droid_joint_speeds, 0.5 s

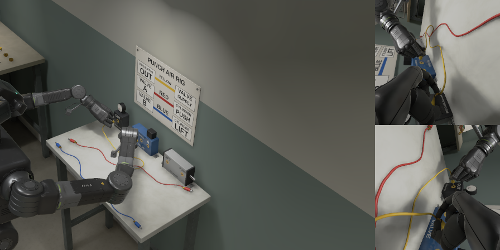R joints 79 12 -75 64 74 -43 -56, 666 56 46, 60 2 -80, -3 100 0, 0, tips 17 36 106, 19 55 108, 7 45 63, -10 43 56, -22 42 51. L joints 69 44 -58 70 99 -54 -94, 663 246 46, 60 -2 -80, 2 100 0, 0, tips 18 -35 107, 19 -55 108, 7 -44 64, -10 -43 58, -22 -41 52. Torso joints 224. Base. Camera -330 -1275 1400, 57 57 -59, 75 -65 10

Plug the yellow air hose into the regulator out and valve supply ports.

[0.00, -0.02, 0.01, -0.05, 0.02, 0.00, -0.04, 1.00, 0.000, -0.002, 0.000, 0.000, 0.000, 0.000, 0.000, 0.000, 0.004, 0.000, -0.001, 0.002, 0.000, 0.000, 0.002, 0.01, -0.02, 0.00, -0.04, 0.00, -0.01, -0.02, 1.00, 0.000, 0.000, 0.000, 0.000, 0.000, 0.000, 0.000, 0.000, 0.000, 0.000, 0.002, 0.001, 0.000, 0.000, 0.000, 0.000, 0.000, 0.000, 0.000]
